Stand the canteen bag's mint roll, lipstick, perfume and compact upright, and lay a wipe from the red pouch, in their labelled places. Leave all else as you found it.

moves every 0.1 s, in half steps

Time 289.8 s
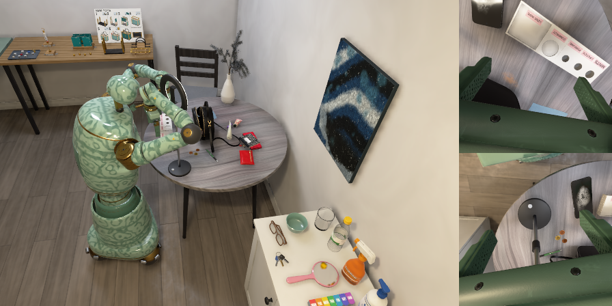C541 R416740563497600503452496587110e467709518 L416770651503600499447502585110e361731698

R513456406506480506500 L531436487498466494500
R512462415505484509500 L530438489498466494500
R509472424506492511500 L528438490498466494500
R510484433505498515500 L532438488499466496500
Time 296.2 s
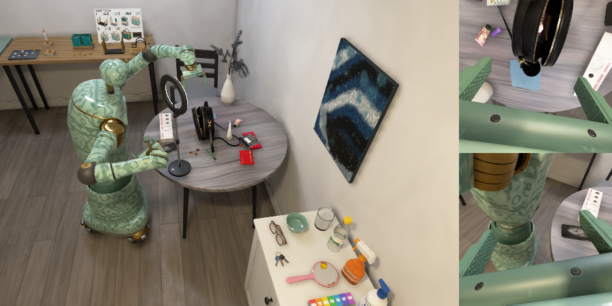C541 R405749537446537576571470564110e365731474 L462732654520598504404521482110e392698690

hold
hold
L501530491500500500460
L505560483500500500460
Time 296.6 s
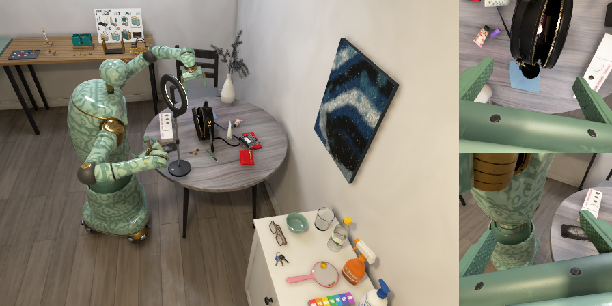C541 R405749537446537576571470564110e365731474 L462737653520598504404521482090e392700690

L505574485500500500460
L503576490500500500460
L500578494500500500460
L500572494500500500462
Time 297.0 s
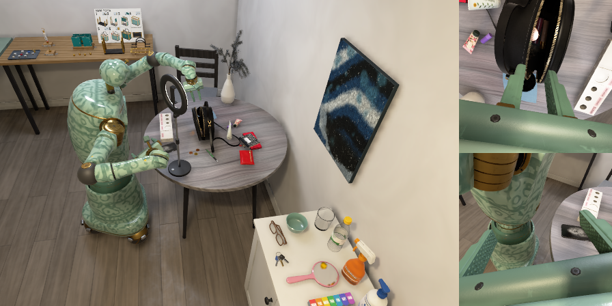C541 R405749537446537576571470564110e365731474 L463752651520598504404521482027e396708694

L501544496
hold
hold
L498498501
hold
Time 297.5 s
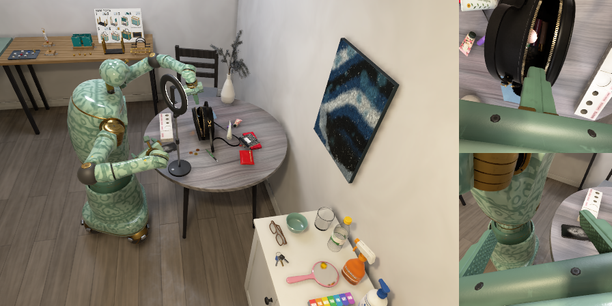C541 R405749537446537576571470564110e365731474 L463757650520598504404521482000e397711695

hold
L501528502
L505558502
L506568504
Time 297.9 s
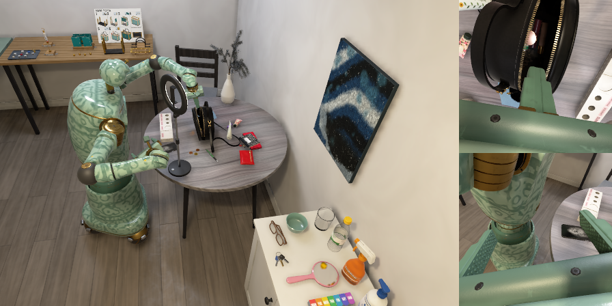C541 R405749538446537576571470564110e365731474 L464766651520598504404520482000e398714696

L501562502
L480540497
L459518492
L450508491
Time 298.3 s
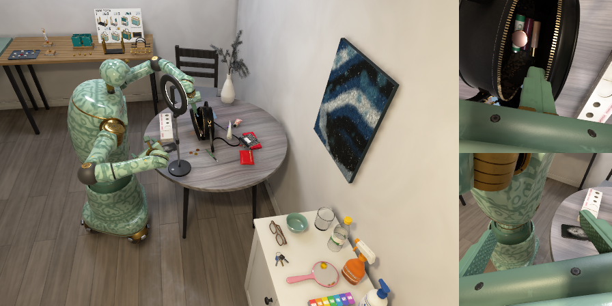C541 R405749537446537576571470564110e365731474 L459773650520598504404521482000e398719700

L450510491500502500500
L450512491
L450514491500500500500
L450518491
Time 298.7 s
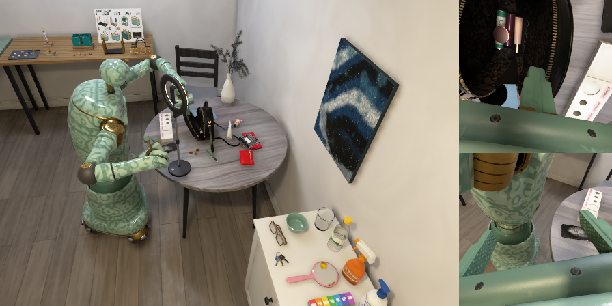C541 R405749537446537576571470564110e365731474 L449776648521598504404521482000e395719705

L454518491
L473512495
L497506499500500500524
L535510502501500496500
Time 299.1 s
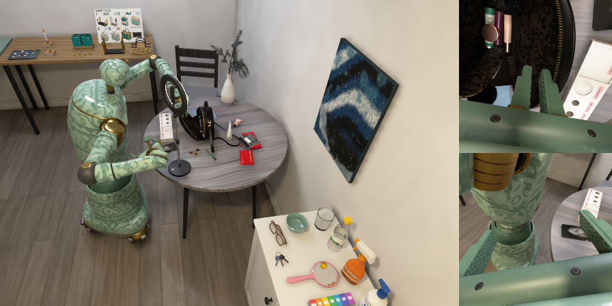C541 R405749537446537576571470564110e365731474 L443779647521598504404522482012e394720707

L566522506503500490538
L573542503502500489500
L564552500503500490500
L537534502502500493500
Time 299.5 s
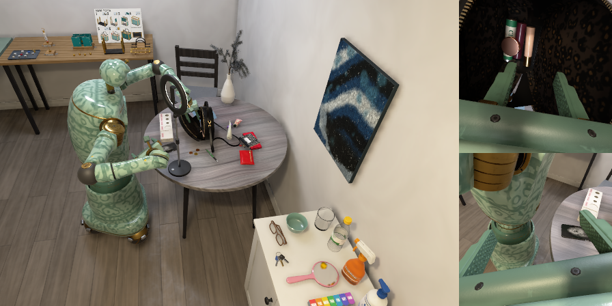C541 R405749538446537576571470564110e365731474 L458787647527596505406528483050e399726702

L511510500
hold
hold
L509536507
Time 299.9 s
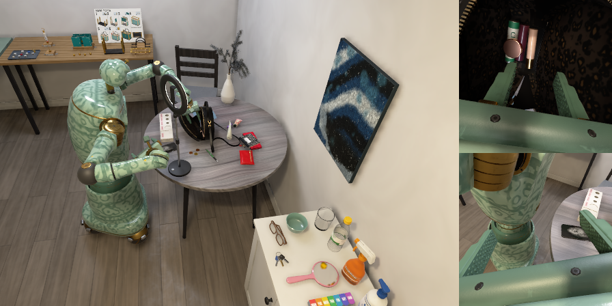C541 R405749537446537576571470564110e365731474 L459788647529596505406530483050e399727702

L519568512501502496500
L526568514503500490500
L530550512505500483500
L532530507509502478500
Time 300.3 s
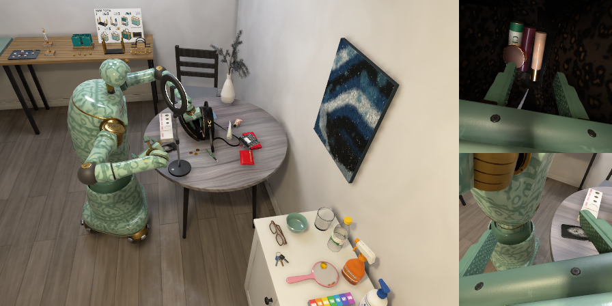C541 R405749537446537576571470564110e365731474 L466803650537592508409538484050e400735702

L535514502512504474500
L537508502516508473500
L537512503520514478500
L530522506519520493500
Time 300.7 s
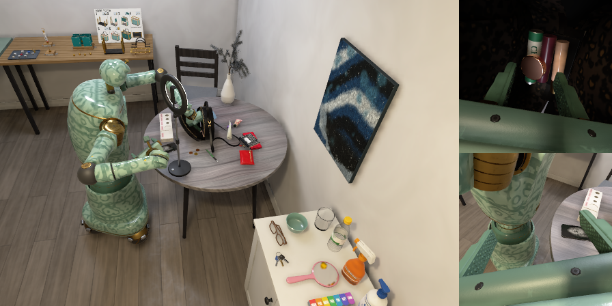C541 R405749537446537576571470564110e365731474 L474806651553584515416554497050e402737698

L520526508518526508500
L505516509516528515500
L495502510514530516500
L493498509514532514500
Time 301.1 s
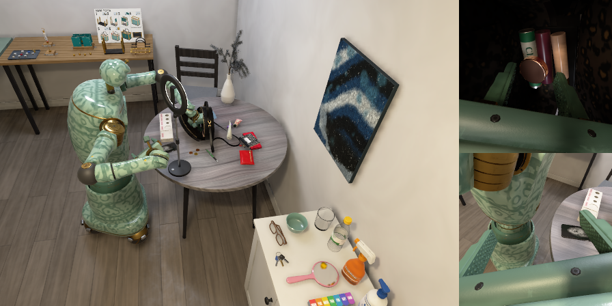C541 R405749537446537576571470564110e365731474 L475809652548587514413545519050e403738696

L496498508513532512500
L498500505513532512500
L496502501512532510500
L499500503514532510500
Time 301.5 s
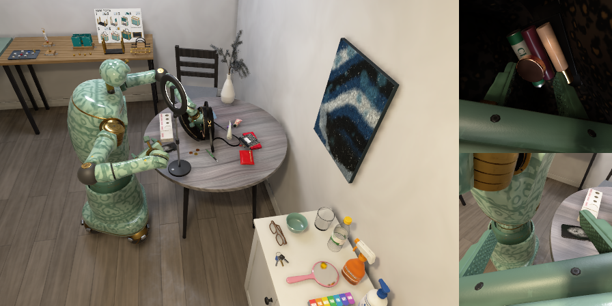C541 R405749537446537576571470564110e365731474 L475810654543589512418533547050e403736696

L503498508517532511500
L505496507517532511500
L504496505519530510500
L506498498520528508500
